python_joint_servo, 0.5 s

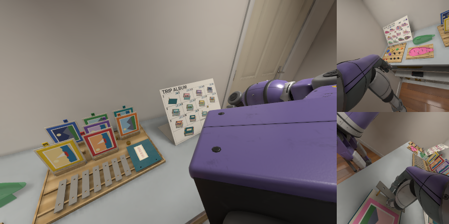R joints 99 132 -104 92 143 -79 -116, 86 -531 59, -5 9 -99, 53 85 5, 18, tips 16 31 124, 21 64 125, 4 63 126, -13 60 121. L joints 98 119 -23 125 116 -84 20, 290 380 362, 0 0 -100, -100 0 0, 96, tips 15 12 123, 21 -106 124, 4 -106 125, -13 -107 122. Torso joints 380. Base. Head -65 30. Camera 140 -82 464, 36 -79 -50, -91 -42 0
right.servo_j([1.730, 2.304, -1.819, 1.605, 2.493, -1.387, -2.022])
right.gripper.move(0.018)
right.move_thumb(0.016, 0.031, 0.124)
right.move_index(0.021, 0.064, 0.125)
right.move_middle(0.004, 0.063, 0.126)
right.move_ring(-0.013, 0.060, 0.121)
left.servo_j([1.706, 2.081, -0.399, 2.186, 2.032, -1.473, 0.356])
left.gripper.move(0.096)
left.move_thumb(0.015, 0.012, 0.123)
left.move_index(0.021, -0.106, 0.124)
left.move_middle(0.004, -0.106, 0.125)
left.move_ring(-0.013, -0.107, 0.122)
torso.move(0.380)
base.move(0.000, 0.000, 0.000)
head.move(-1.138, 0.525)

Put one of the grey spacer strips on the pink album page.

right.servo_j([1.713, 2.315, -1.818, 1.665, 2.451, -1.310, -1.989])
right.gripper.move(0.001)
right.move_thumb(0.016, 0.041, 0.122)
right.move_index(0.021, 0.057, 0.124)
right.move_middle(0.005, 0.057, 0.123)
